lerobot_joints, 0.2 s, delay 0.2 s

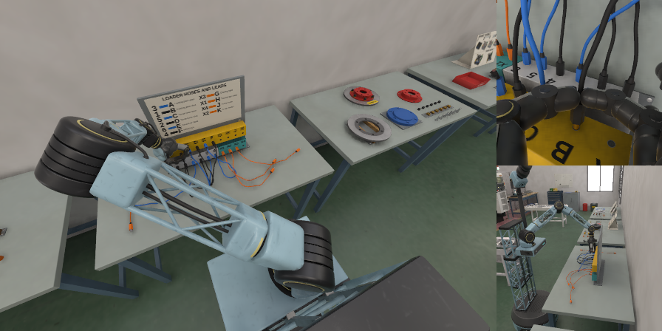R joints -55 57 -44 90 14 50 -77, 745 221 152, 9 -43 -90, -3 90 -43, 0, tips 0 -11 159, 30 94 176, 0 11 161, -30 95 176. Torso joints 619. Base. Camera 9 173 914, 57 -26 -78, -41 -91 0
{"j1.pos": -55.4, "j2.pos": 57.1, "j3.pos": -44.1, "j4.pos": 89.6, "j5.pos": 13.8, "j6.pos": 50.3, "j7.pos": -76.8, "grip.pos": 0, "thumb_x.pos": 0.0, "thumb_y.pos": -11.5, "thumb_z.pos": 158.7, "index_x.pos": 30.3, "index_y.pos": 94.4, "index_z.pos": 176.3, "middle_x.pos": 0.0, "middle_y.pos": 11.1, "middle_z.pos": 161.1, "ring_x.pos": -30.3, "ring_y.pos": 94.9, "ring_z.pos": 176.3, "t1.pos": 619.0, "forward.pos": 0.0, "left.pos": 0.0, "turn_left.pos": 0.0}

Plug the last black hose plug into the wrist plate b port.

{"j1.pos": -58.6, "j2.pos": 51.1, "j3.pos": -43.8, "j4.pos": 101.0, "j5.pos": 13.7, "j6.pos": 30.3, "j7.pos": -79.6, "grip.pos": 0, "thumb_x.pos": 0.0, "thumb_y.pos": 10.2, "thumb_z.pos": 143.4, "index_x.pos": 30.3, "index_y.pos": 94.8, "index_z.pos": 176.0, "middle_x.pos": 0.0, "middle_y.pos": -20.9, "middle_z.pos": 135.7, "ring_x.pos": -30.3, "ring_y.pos": 95.1, "ring_z.pos": 176.0, "t1.pos": 619.3, "forward.pos": 0.0, "left.pos": 0.0, "turn_left.pos": 0.0}
